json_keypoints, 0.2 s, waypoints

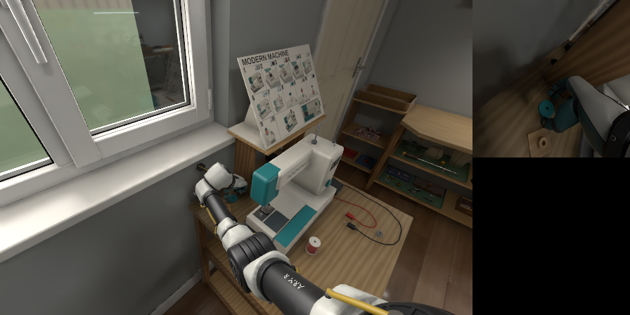R 614 -394 743, -1 -1 -100, 38 -92 1, 48, tips 15 15 124, 24 79 125, 7 78 125, -10 40 66, -21 39 60. Base. Head -33 34. Camera 101 -51 1415, 65 -45 -61, -54 -84 4
{"arm": {"points": [615.2, -392.5, 862.7, 601.4, -362.2, 742.4, 627.5, -425.5, 743.0], "thumb": [15.0, 14.9, 124.2], "index": [23.9, 79.2, 125.0], "middle": [6.5, 77.6, 125.1], "ring": [-9.6, 40.1, 65.9], "little": [-21.1, 39.1, 59.6]}, "base": [0.0, 0.0, 0.000], "head": [-0.574, 0.593]}

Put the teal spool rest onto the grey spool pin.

{"arm": {"points": [615.1, -393.7, 857.3, 601.1, -362.8, 737.0, 627.7, -427.4, 737.6], "thumb": [14.9, 15.1, 124.2], "index": [24.4, 78.6, 125.4], "middle": [6.4, 80.1, 125.1], "ring": [-9.6, 40.0, 65.9], "little": [-20.9, 39.2, 59.7]}, "head": [-0.572, 0.593]}
